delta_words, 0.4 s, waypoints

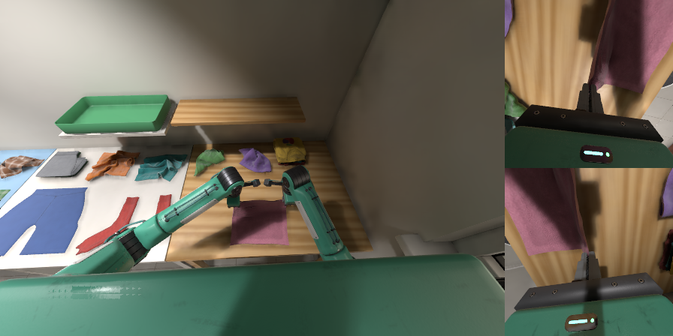R 146 675 357, -1 99 14, -5 -14 99, 2. L -74 675 348, -1 99 14, 5 14 -99, 3. Base. Head -3 52. Camera 791, 0 79 62, 100 0 0

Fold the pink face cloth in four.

R right 2 up 10 near 44 tipaway 5 close 1 L right 1 up 10 near 44 tipaway 5 close 3 B500500500
